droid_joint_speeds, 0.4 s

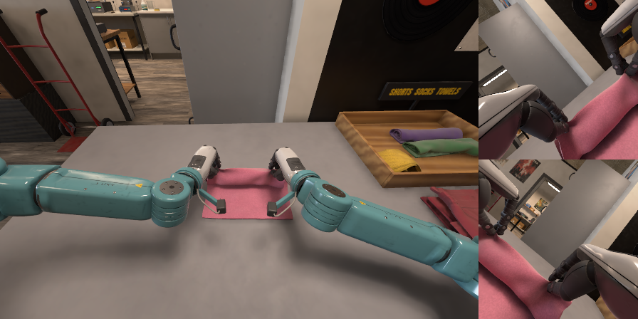R joints 56 40 -66 124 -8 -69 74, 566 -101 897, 56 16 -82, 82 8 57, 0, tips 16 35 124, 22 51 126, 3 48 125. L joints 92 35 -106 120 -4 -73 104, 574 68 897, 56 -17 -81, -81 10 -58, 0, tips 16 -36 124, 21 -50 126, 6 -48 124. Torso joints 226. Base. Head 0 43. Camera 185 0 1285, 73 0 -68, 0 -100 0

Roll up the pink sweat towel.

[-0.21, 0.10, -0.07, -0.02, -0.69, 0.34, 0.30, 1.00, 0.000, 0.000, 0.000, 0.000, 0.000, 0.000, 0.000, 0.000, 0.000, -0.20, 0.04, -0.09, 0.00, -0.71, -0.06, 0.18, 1.00, 0.000, 0.000, 0.000, 0.000, 0.000, 0.000, 0.000, 0.000, 0.000, 0.000, 0.000, 0.000, 0.000, 0.00, 0.00]
